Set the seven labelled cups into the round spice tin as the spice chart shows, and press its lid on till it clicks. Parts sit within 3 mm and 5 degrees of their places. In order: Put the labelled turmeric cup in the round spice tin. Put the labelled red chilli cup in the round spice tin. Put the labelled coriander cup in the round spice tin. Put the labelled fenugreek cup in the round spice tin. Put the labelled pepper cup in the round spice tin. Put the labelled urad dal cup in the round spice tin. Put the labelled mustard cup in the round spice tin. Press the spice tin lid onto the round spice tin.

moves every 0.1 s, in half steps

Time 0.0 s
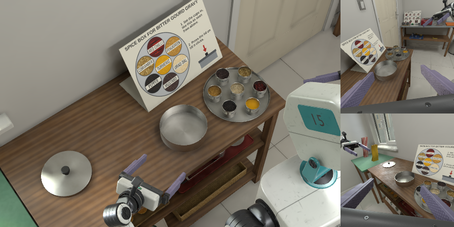C558 R607873501405533498508530595128e696907459 L488871435545544577587496451128e490884331

hold
B505500503
B518500510
B532500517
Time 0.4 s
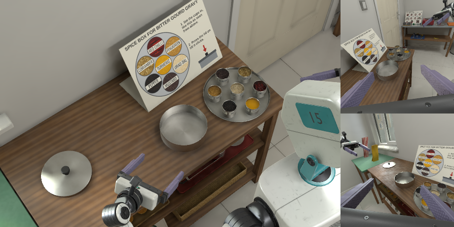C558 R603873505405532497507529595128e694907463 L485870436544544578588496453128e489884332

B539501520
B534501517
B519500510
hold
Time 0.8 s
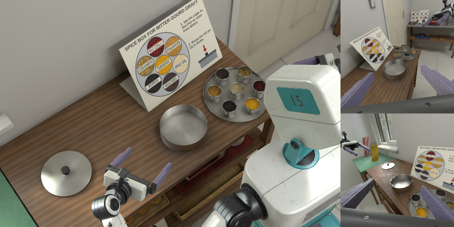C558 R592873516406533492502530595128e684907479 L476871442541544580590495457128e485884338

hold
hold
hold
hold
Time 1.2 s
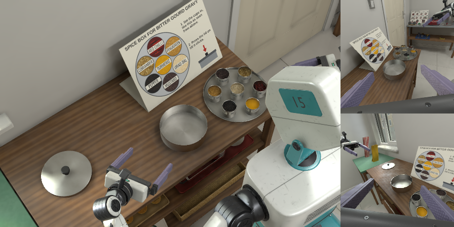C558 R593873515406533492503530596128e684907479 L477871442541544580590496457128e486884338

hold
R496506502499502497460
R491514507500506493460
R484522511498510487460
R478532517499514483460
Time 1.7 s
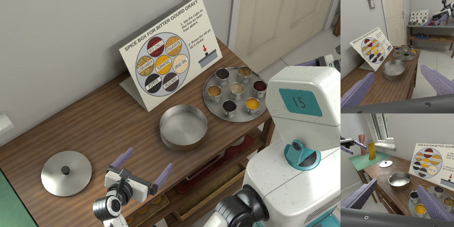C558 R591876517407537496508530595100e685906480 L477871442541544580590496457128e486884338

R472544523499520478460
R469554526496524475460
R469558526496524472460
R470558527497524470474
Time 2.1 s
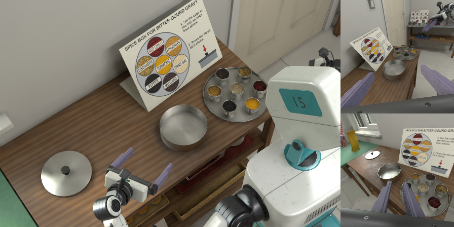C558 R584887522416554509528529591021e689899485 L477871442541544580590496457128e486884338

R471560525497524470500
R475560522497526473500e483466553
R480562523497526473500e465486551
R481564521496526472500e449500551
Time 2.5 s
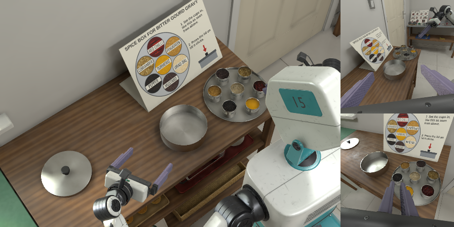C558 R578900527433571521550522583016e686892497 L477871442541545580590496457128e486884338

R483564520496524472500e436510546
R486564520498524471500
R491566515498524471500
R493564512497524473500
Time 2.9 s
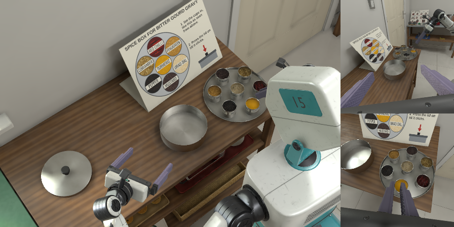C558 R575915532455584530569511572016e671895505 L477871442541545580590496457128e485884338

R497556510496520475500
R499544506498516480500e456504516
R500532504498512487500e476494514
R501520503500508493500e488492509
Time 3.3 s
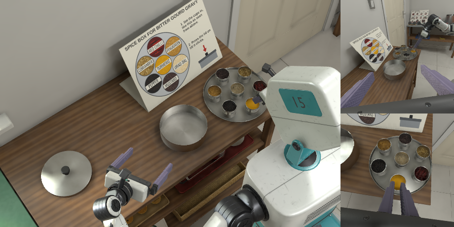C558 R575925533472590533578502562016e661897508 L477871442541544580590496457128e485884338

R502510501500504496500e494494506
hold
hold
hold
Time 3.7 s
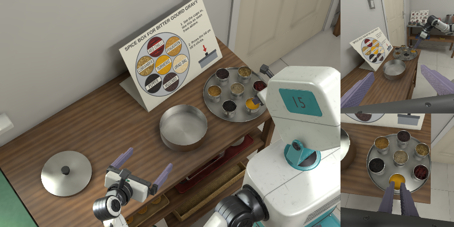C558 R575926533474590534579500561016e660896509 L477871442541544580590496457128e486884338

R494524510
R486548520
R485550521
R489538514
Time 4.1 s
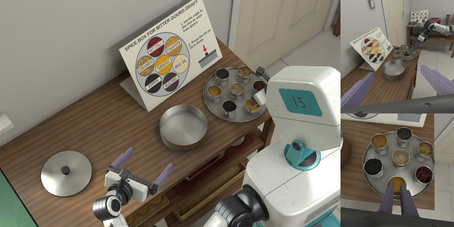C558 R572934537474591534579500561016e660898508 L477871442541544580590496457128e486884338

R493526508
R497516501500500500515
R500506500
hold
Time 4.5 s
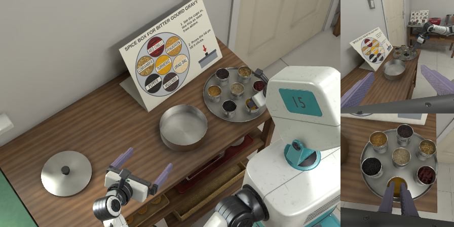C558 R572938538475591534579500561016e660899507 L477871442541544580590496457128e486884338

hold
hold
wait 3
R500488500500498500500
R498476499500496500500
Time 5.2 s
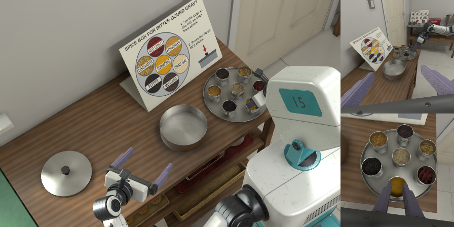C558 R572937538475591534579500561029e660899507 L477871442541544580590496457128e486884338

R492458498500494500500
R482446494500490500500
R463434488500486500500
R443432478500484500500e441468537
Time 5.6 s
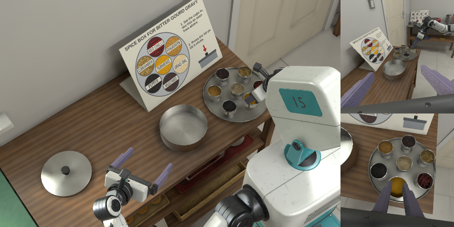C558 R568925536472591532574500567029e655896511 L477871442541544580590496457128e486884338

R424450471500484500500e430466535
R413472470500484500500e426466531
R408488467499484502500e424476518
R405494465499484502500
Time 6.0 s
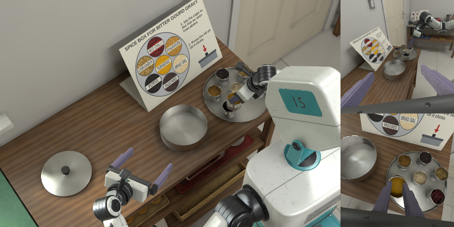C558 R550918530468591528566500575029e639889518 L477871442541544580590496457128e486884338

R405498465499484502500
R405500465500482500500
R405500465500482500500
R405498465501484503500
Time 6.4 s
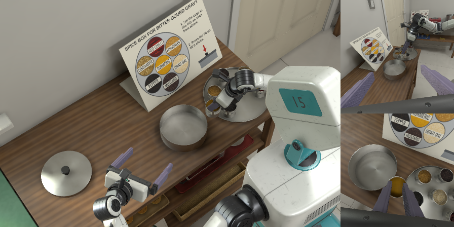C558 R529918522466591523555500583029e620887516 L477871442541545580590496457128e486884338

R405500465501484503500
R408504467501484503500
R421508472501486503500
R437510477499488502500
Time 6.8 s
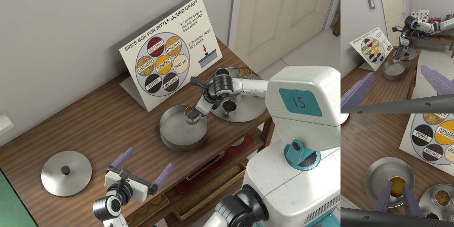C558 R509919515463591519546500589029e605883512 L477871442541544580590496457128e486884338

R458512484499492502500
R477514491502494501500
R490510497
hold
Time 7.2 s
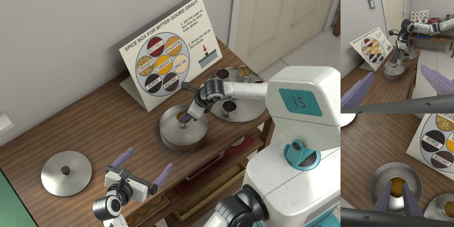C558 R503922512462591518541500591029e600883509 L477871442541544580590496457128e486884338

R500500500499500502500
hold
R502500501
R502506501
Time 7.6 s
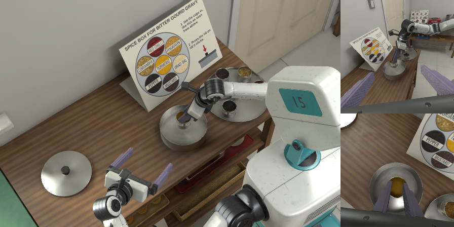C558 R503922512461591517541500591029e600883509 L477871442541544580590496457128e486884338

R501514503
R501522503
R500530500
R500538500e504524489
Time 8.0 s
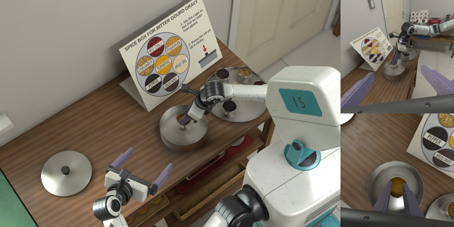C558 R503926513461591517541500591029e601885509 L477871442541544580590496457128e486884338

R500542500e506524490
R499540497
R500534500
R500524500
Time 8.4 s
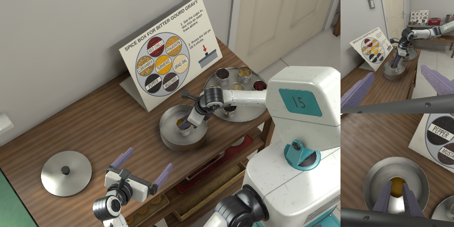C558 R503935513461591517541500591029e602889507 L477871442541544580590496457128e486884338

R502514501
hold
hold
R498498499500500500495
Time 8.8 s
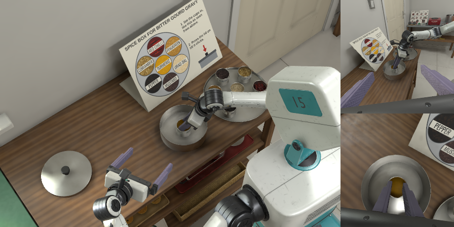C558 R503937513461591517541500591029e603890507 L477871442541544580590496457128e485884338

hold
hold
R500500500
hold
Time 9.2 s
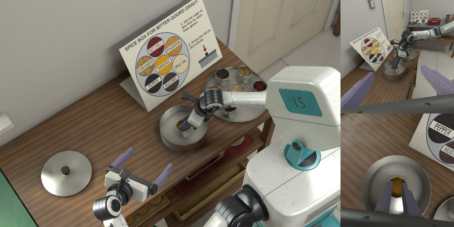C558 R503937513461591517541500591024e603890506 L477871442541544580590496457128e485884338

hold
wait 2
R500488500500500500492
R502474501500502500500
R512458507500506500500
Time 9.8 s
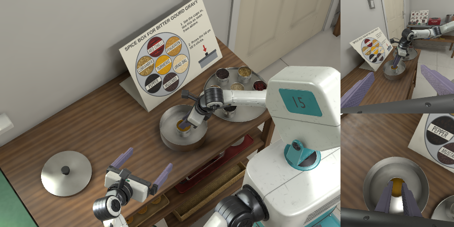C558 R503933513462591518542500591024e602889507 L477871442541544580590496457128e485884338

R526450515500510500500
R549450527500516500500
R573460538500520500500
R586476546500520500500
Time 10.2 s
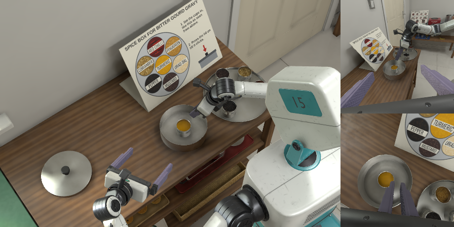C558 R516923519463590523553500585016e609887512 L477871442541544580590496457128e486884338

R592492550500520500500
R593500551501520498500e574514516
R593502551499520497500
R593500551498520499500
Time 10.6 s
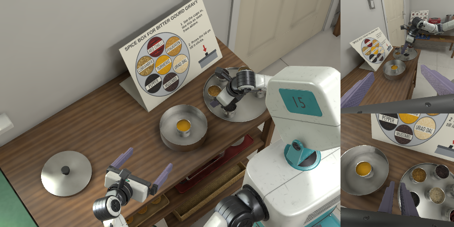C558 R536923530467590528565500576016e626889516 L477871442541544580590496457128e486884338

R593500551500520500500
R592502550501520498500
R592502550501520498500
R592502550500522500500
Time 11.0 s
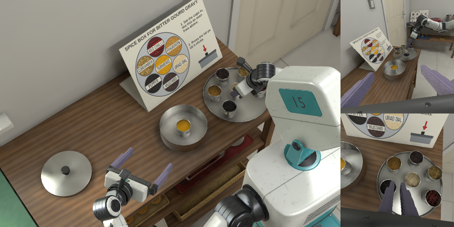C558 R553923540471590533575500566016e643889518 L477871442541544580590496457128e486884338

R593504548500520500500
R593508548500520500500
R590514549500520500500
R576518540501518498500
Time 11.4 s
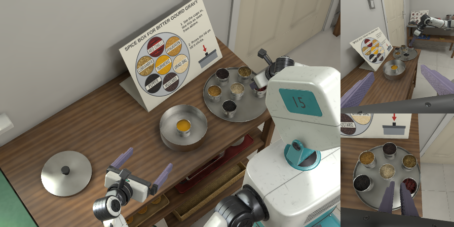C558 R576925551476590537585501553016e661887515 L477871442541544580590496457128e486884338

R559520530501514498500
R539520521500510500500
R522518513500506500500
R509512505
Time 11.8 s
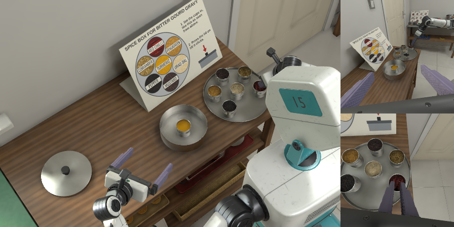C558 R583929555479590539588501547016e669886513 L477871442541544580590496457128e486884338

hold
hold
hold
R495510509
R490522517
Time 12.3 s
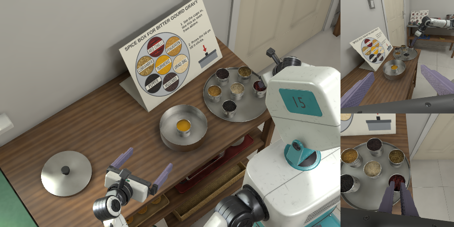C558 R583930556479590539588500547016e668886513 L477871442541544580590496457128e486884338

R490532517
R492534514
R496526507
R499516502500500500515
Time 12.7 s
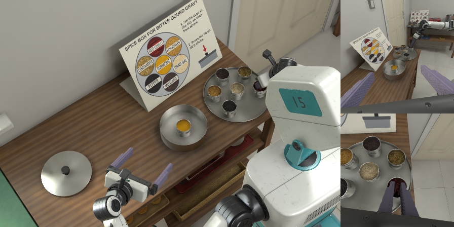C558 R581936559479590539588500547016e666888512 L477871442541544580590496457128e486884338

hold
hold
hold
hold
hold
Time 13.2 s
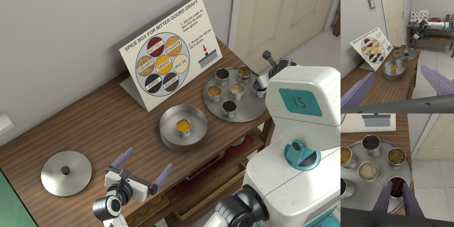C558 R581937559479590538588500547029e666889512 L477871442541544580590496457128e486884338

R500488500500498500500
R498474499500496500500
R490454497500492500500
R479440492500490500500
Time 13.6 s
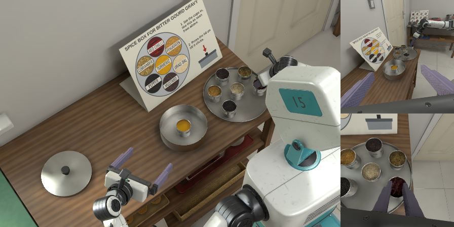C558 R580932559478590538587500550029e666887513 L477871442541544580590496457128e486884338

R456430483500486500500
R434430475500482500500
R414452468500482500500
R402478461500482500500
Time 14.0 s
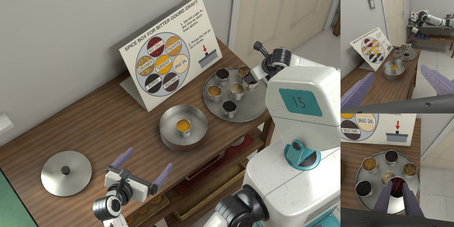C558 R567919554473590535580500560029e654884518 L477871442541544580590496457128e486884338

R398492460500482500500
R396498459500482500500
R396500459502482501500
R396500459502482501500
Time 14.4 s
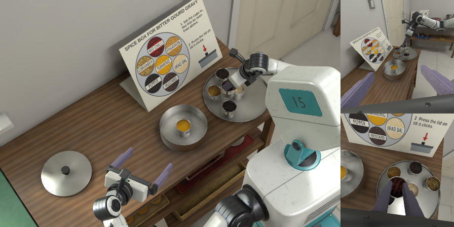C558 R544918545470590531571500570029e635885520 L477871442541545580590496457128e486884338

R396498459500482500500
R394498458499482502500
R395498457501482503500e415494478
R397500458501482503500
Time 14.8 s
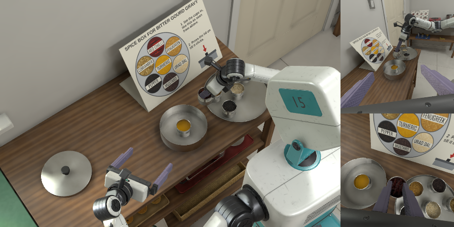C558 R524918537466590527562500578029e615883517 L477871442541545580590496457128e486884338

R396500459501482503500
R400502461502482501500
R414506465500484500500
R433510472499488502500
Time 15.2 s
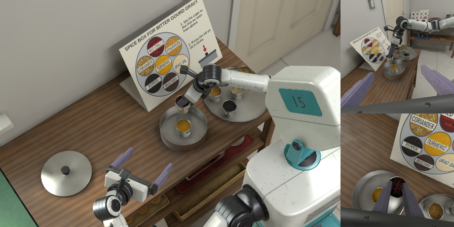C558 R500919527463590522550500587029e598878510 L477871442541544580590496457128e486884338

R456516483501492503500
R475514492501494503500
R489508496
hold
